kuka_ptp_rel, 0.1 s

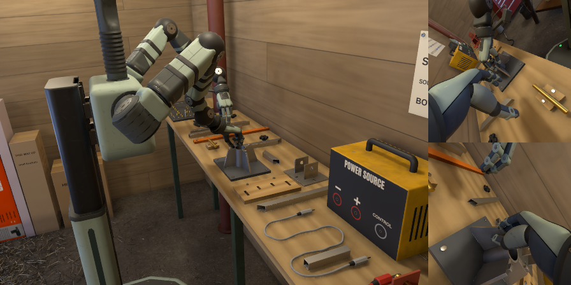R joints 126 -13 51 119 55 31 26, 444 40 67, 18 2 -98, 96 21 18, 3, tips 14 37 103, 18 54 106, 2 51 105, -8 34 56. L joints 138 17 -8 99 -40 -44 -85, 464 198 126, 0 0 -100, 7 100 0, 66, tips 13 0 105, 20 -79 105, 5 -79 106, -8 -34 55. Torso joints 729. Base. Camera -7 -1084 572, 29 88 -37, 94 -33 -6

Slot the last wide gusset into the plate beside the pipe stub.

R: PTP_REL {A1 1.28, A2 0.61, A3 0.88, A4 0.48, A5 0.17, A6 -1.13, A7 -0.16}
R: GRIP(4.1)
R: SET_thumb({thumb_x 0.2, thumb_y -1.0, thumb_z 0.2})
R: SET_index({index_x 0.1, index_y 1.1, index_z 0.2})
R: SET_middle({middle_x -0.1, middle_y 0.9, middle_z 0.3})
L: PTP_REL {A1 0.07, A2 -0.01, A3 -0.07, A4 0.13, A5 0.00, A6 0.07, A7 -0.08}
L: GRIP(66.5)
